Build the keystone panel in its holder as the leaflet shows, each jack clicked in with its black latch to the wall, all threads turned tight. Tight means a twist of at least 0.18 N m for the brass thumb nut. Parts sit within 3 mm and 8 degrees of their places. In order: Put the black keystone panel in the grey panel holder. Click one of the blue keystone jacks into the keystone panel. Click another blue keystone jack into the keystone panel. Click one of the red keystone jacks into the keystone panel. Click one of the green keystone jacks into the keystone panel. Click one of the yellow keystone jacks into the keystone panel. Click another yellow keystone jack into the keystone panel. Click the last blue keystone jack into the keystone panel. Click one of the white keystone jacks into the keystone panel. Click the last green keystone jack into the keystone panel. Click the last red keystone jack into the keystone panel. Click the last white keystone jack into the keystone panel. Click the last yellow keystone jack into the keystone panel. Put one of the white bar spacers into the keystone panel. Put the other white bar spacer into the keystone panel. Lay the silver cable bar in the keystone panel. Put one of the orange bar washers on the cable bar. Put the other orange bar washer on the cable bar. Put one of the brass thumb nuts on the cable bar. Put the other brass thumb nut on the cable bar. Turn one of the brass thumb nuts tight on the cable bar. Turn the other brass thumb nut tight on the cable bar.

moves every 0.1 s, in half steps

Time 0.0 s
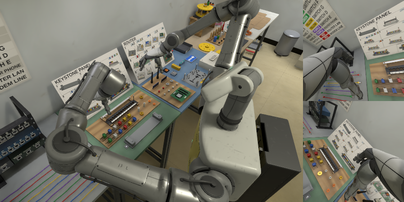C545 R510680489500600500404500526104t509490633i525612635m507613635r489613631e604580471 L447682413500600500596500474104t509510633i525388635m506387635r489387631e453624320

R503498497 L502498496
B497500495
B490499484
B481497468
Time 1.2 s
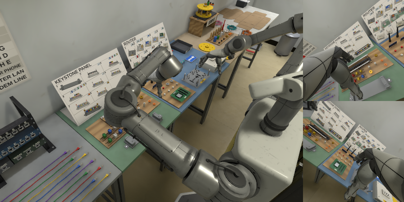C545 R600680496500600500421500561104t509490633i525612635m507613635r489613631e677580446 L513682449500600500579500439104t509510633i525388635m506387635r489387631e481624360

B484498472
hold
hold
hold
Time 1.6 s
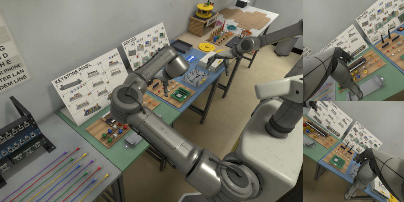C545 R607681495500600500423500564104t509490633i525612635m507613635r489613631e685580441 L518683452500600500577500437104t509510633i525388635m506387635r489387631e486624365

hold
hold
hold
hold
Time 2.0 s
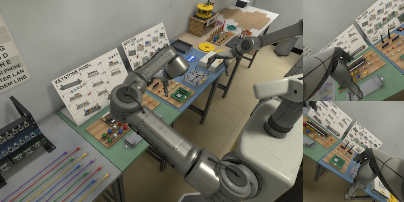C545 R608680495500600500423500564104t509490633i525612635m507613635r489613631e686580440 L519682451500600500577500436104t509510633i525388635m506387635r489387631e486624365

hold
hold
hold
hold
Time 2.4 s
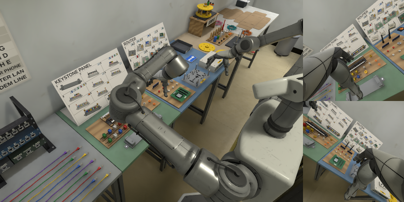C545 R607681496500600500423500564104t509490633i525612635m507613635r489613631e685580440 L518683452500600500577500437104t509510633i525388635m506387635r489387631e486624365

hold
L507500493502498493500
L513504491504496483500e491506490
L519508486505492472500e485508484
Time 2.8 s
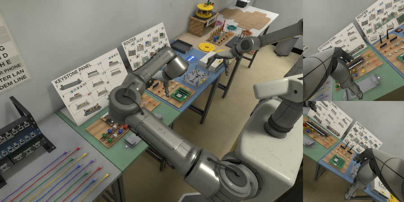C545 R607680495500600500423500564104t509490633i525612635m507613635r489613631e686580440 L521683451508600501578495438104t509510633i525388635m506387635r489387631e485625364

L528508480508488461500e480516478
L538506477509482450500e472518466
L548498473509476438500e470522460
L551486471509470425500e466526453
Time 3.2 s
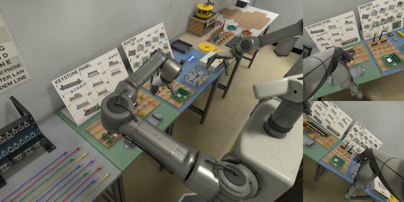C545 R607680495500600500423500564104t509490633i525612635m507613635r489613631e686580440 L531684447544589511579467449104t509510633i525388635m506387635r489387631e480628357

L553470469508462415500e462530442
L547452469506454404500e462530432
L539434471501444395500e461532422
L519414476496436386500e463536416
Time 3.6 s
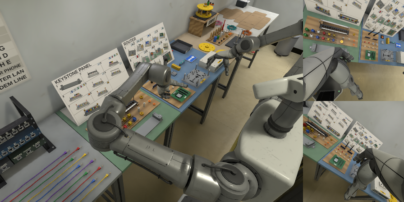C545 R607680495500600500423500564104t509490633i525612635m507613635r489613631e686580440 L542671443582542538553420473104t509510633i525388635m506387635r489387631e472633343

L493398480490430380500e466540410
L460390485484424373500e468542400
L424392487478420367500e474540395
L387404487475418362500e482540395
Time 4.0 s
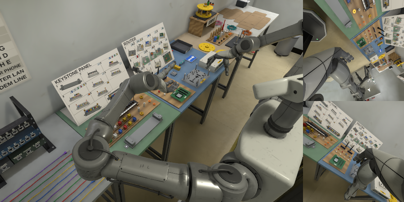C545 R607681495500600500423500564104t509490633i525612635m507613635r489613631e686580440 L530647442557481580475403495104t509510633i525388635m506387635r489387631e466639323

L354424482471416358500e486538390
Re494498505 L326454472466416356500e496532389
L310490457466416356500e501526387
L303528440466414356500
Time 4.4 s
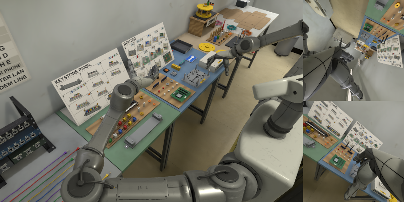C545 R607681495500600500423500563104t509490633i525612635m507613635r489613631e686580440 L490640437477487596410466474104t509510633i525388635m506387635r489387631e464643300

L304558414467412363500
L316586388471414371500
L338604368473414379500
L366618354476416388500e535496400
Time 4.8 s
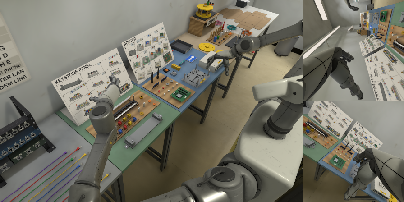C545 R607680495500600500423500564104t509490633i525612635m507613635r489613631e686581440 L452661412441549564442530424104t509510633i525388635m506387635r489387631e469644277

L396620346477418398500e537490406
L427618345476420406500e538484419
L455610350477424416500e537480433
L481598357478430426500e536478438
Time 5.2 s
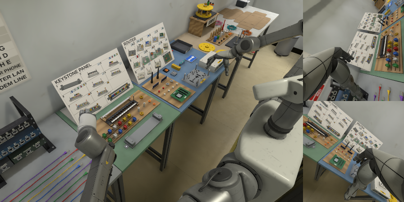C545 R607680495500600500423500564104t509490633i525612635m507613635r489613631e686580440 L439687380463590525514532406104t509510633i525388635m506387635r489387631e477641259

L495582368480438438500e533474452
L507568384481446448500e528476462
L513554403483454459500e523480472
L516540424485464468500e517486480
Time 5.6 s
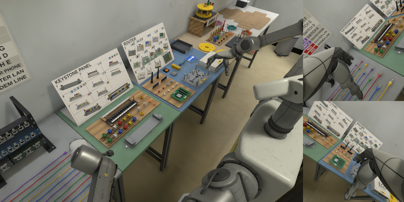C545 R607680495500600500423500564104t509490633i525612635m507613635r489613631e686580441 L441701357492600505554509416104t509510633i525388635m506387635r489387631e483636250

L516526446489474478500
L511514467494484487500
L505506485
hold
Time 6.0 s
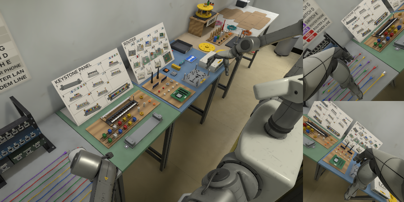C545 R607680495500600500423500564104t509490633i525612635m507613635r489613631e685580441 L443704350500600501563501422104t509510633i525388635m506387635r489387631e486634247

hold
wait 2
L503498497
L503496497
L503496497
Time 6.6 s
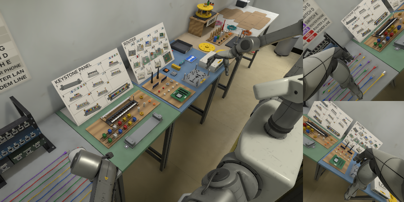C545 R607680495500600500423500564104t509490633i525612635m507613635r489613631e685580441 L443703350500600501563501422104t509510633i525388635m506387635r489387631e486634247

hold
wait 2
R499500499
R492500499500500506500
R482502500499498511500
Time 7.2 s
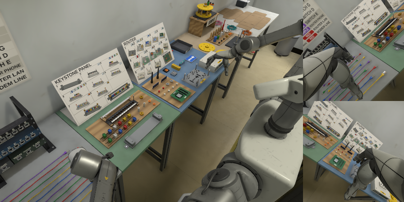C545 R606680495499600500423499564104t509490633i525612635m507613635r489613631e686580441 L443703350500600501563501422104t509510633i525388635m506387635r489387631e486634247

R470504502500496516500
R457504506500496521500
R447506507500498527500
R437506507501498531500
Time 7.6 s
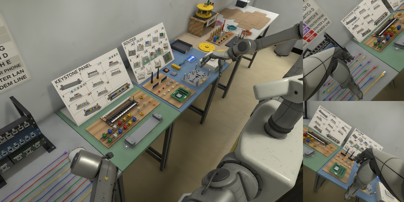C545 R596682496484599499422488562104t509490633i525612635m507613635r489613631e690589449 L443703350500600501563501422104t509510633i525388635m506387635r489387631e486634247

R430504508501500534500
R424506508499502535500e516590563
R422508508498504537500
R419514508498508534500
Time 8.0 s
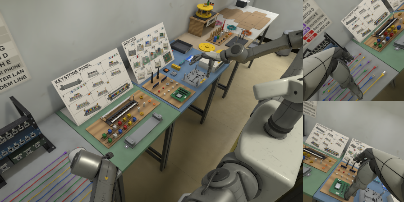C545 R580683498461592498428471563104t509490633i525612635m507613635r489613631e693606461 L443703350500600501563501422104t509510633i525388635m506387635r489387631e486634247

R415516506497510532500
R416524502493512528500e479634570 L501500499499500499500
R415530492490514522500e466638565
R411538480488512516500
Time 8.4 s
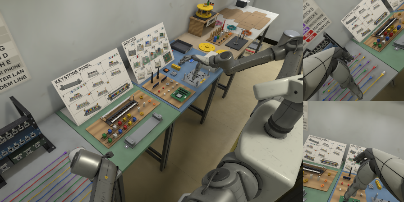C545 R561687499444583498440461570104t509490633i525612635m507613635r489613631e689632475 L444703351500600500562500422104t509510633i525388635m506387635r489387631e486634247

R414548469487510509500e437636553
R415550461487508503500e424632543
R413548456492506494500e409628535
R415544458498502483500e395612529
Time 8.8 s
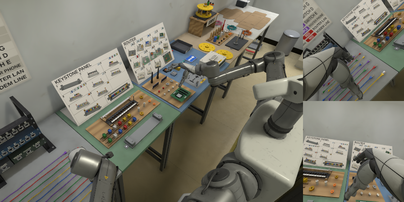C545 R542698493442581494445466577104t509490633i525612635m506613635r489613631e674659485 L444704350500600500563500422104t509510633i525388635m506387635r489387631e486634247

R419536457505498472500e382590524
R427532450511492464500e377572518
R437524438512484460500e372558509
R449518430511478458500e379542502
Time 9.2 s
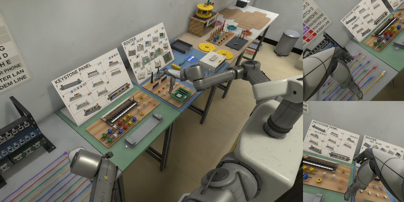C545 R527705483463593495434477572104t509490633i525612635m506613635r489613631e650675488 L443704350500600500563500422104t509510633i525388635m506387635r489387631e486634247

R461514425511474458500e387532499
R469510429511472464500e398522494
R478506436509472468500e413512492
R488502447507476475500e430508490
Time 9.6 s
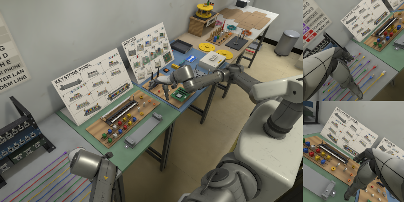C545 R521709468490599498417493556104t509490633i525612635m506613635r489613631e629680487 L443704350500600500563500422104t509510633i525388635m506387635r489387631e486634247

R494498460505482482500e450508491
R497498473502488487500e465504494
hold
hold
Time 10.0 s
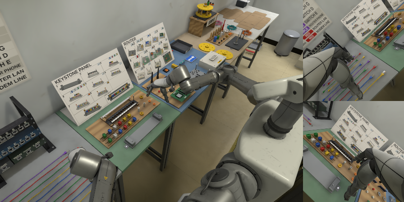C545 R520709462500600500412500548104t509490633i525612635m506613635r489613631e621681486 L443704350500600500563500422104t509510633i525388635m506387635r489387631e486634247

hold
hold
hold
R504496499
R506496500
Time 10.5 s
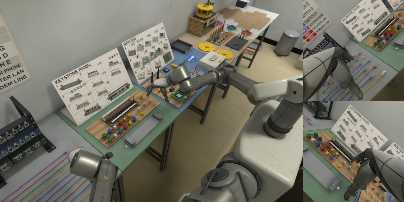C545 R520709462500600500412500548104t509490633i525612635m506613635r489613631e621681486 L443704350501600500563500422104t509510633i525388635m506387635r489387631e486634247

hold
hold
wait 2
Rr499489501
Rr499455493
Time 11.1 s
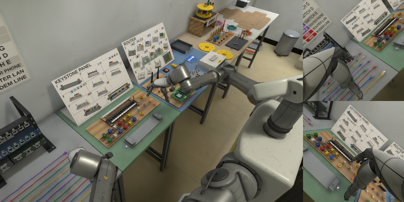C545 R520709462500600500412500548104t509490633i525612635m506613635r488611632e622681486 L443704350501600500563500422104t509510633i525388635m506387635r489387631e486634247

Ri501500500r500437468
Rr501447444
Rr502476450
hold
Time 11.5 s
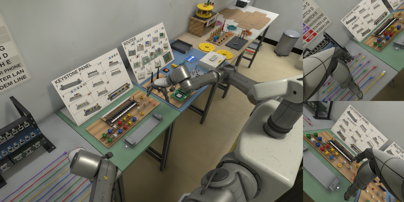C545 R520708462500600500412500548104t509490633i526612635m506613635r489543580e622681486 L443704350501600500563500422104t509510633i525388635m506387635r489387631e486634247

hold
R500500500t500502501i500499500r500501498
R483504502t501506501i500496501m500496500
R463512503500504500500t501509501i500493501m500493500
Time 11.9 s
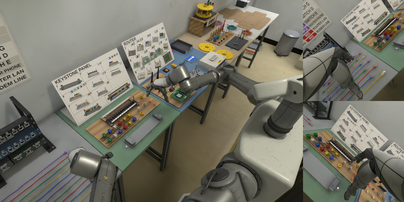C545 R519709462500600499412500548103t509492633i526610635m506612635r489544572e620681486 L443704350500600500563500422104t509510633i525388635m506387635r489387631e486634247

R433522506501506499500t502510500i500491500m500490500
R412530509503510500500i500490500m500489500
R402532509501510501500i500491499m500489500
R400532508501510501500t500502499i500490500m500489500
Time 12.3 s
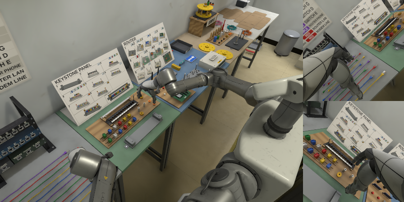C545 R502715464501600500415501553080t511502634i526598636m506598635r489544572e605684481 L443704350501600500563500422104t509510633i525388635m506387635r489387631e486634247

R400530511501510501500t501505500i500490500m500490500
R402532509501510501500t501509500i500495500m500495500
R404532510501510504500t501506500i500501500m501500500e418498452
R412532509501510504500t500513500i499493500m500492499r500500498e422496451
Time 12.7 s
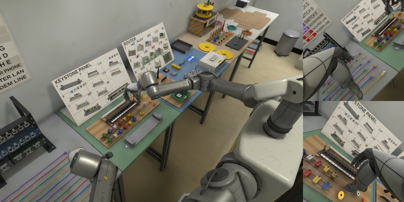C545 R480722466502600500419502559064t512510634i526590636m507590635r489544572e587684472 L443704350500600500563500422104t509510633i525388635m506387635r489387631e486634247

R430536508503508503500t500501500i500498500m500498500r501500500e438502454
R453544504503506503500t500501500i500498500m500499500e457510461
R477550504t500499500r500500501
R494552502
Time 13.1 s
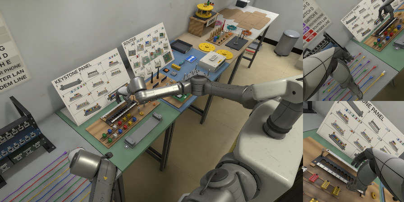C545 R469731468501600500422501562058t512513634i525587636m507588635r490544571e578686464 L443704350500600500563500422104t509510633i525388635m506387635r489387631e486634247

R503542500
R503524500
R503512500
hold
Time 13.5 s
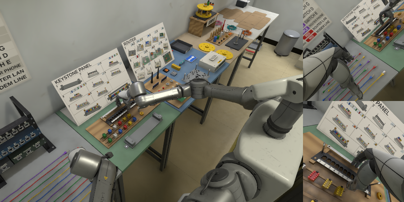C545 R469738468500600501422500562057t513514634i525587636m507588635r489544571e578689462 L443704350500600500563500422104t509510633i525388635m506387635r489387631e486634247

hold
hold
R504510502t501504500i500497500m500497500
R504524502t501505500i500495500m500495500
R503528500t501505500i500495500
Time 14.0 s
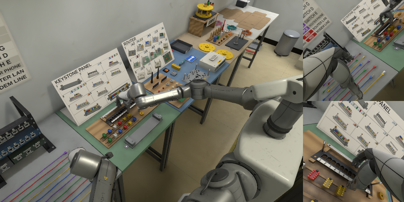C545 R469740468500600501422500562052t513517634i525585636m507585635r489544571e578690462 L443704350501600500563500422104t509510633i525388635m506387635r489387631e486634247

R503520500t501504500i500495500m500495500
R503512500t501504500i500494500m500495500
Rt501504500i500494500m500495500
R504498499t501504500i500494500m500495500
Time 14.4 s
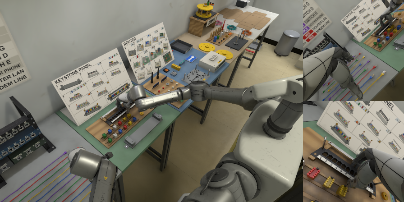C545 R469744468500600501422500562042t514521634i525579636m507579635r489544571e578692461 L443704350501600500563500422104t509510633i525388635m506387635r489387631e486634247

Rt500500499i500498500m500500501
Rt501511498i499494499m500496499r500500499
Rt502522495i499490497m500491497r500500497
Rt503530492i499486496m499487495
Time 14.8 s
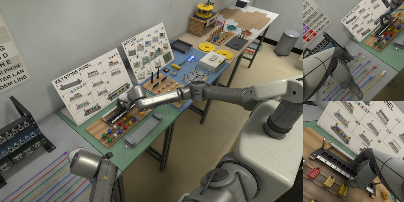C545 R469744468500600501422500562039t514522634i525577636m507578635r489544570e578692461 L443704350501600500563500422104t509510633i525388635m506387635r489387631e486634247

Rt502529492i499486496r500500497
Rt502529492i498485496m499487495r500500497
R503494500t502529492r500500497
R503478500t502529492m500487496r500500497
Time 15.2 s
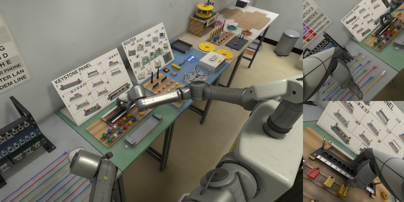C545 R469743468500600501422500562038t514522634i525577635m506577635r489544566e578692461 L443704350501600500563500422104t509510633i525388635m506387635r489387631e486634247

R504460499t502529492r500501497
R509446495t502529492r500501497
R518442484t502529492r500501497e505478517
R545460463t502529492e523496523
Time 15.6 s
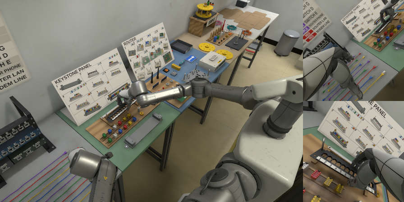C545 R471733466500600501422499562038t514522634i525577635m507577635r489545562e579689464 L443704350501600500563500422104t509510633i525388635m506387635r489387631e486634247

R570484441t502529492r500501498e540520521
R585498430499502499500t502529492e547534514
R587500429t502529492r500501499e543532510
R584500429t502529492e541530507
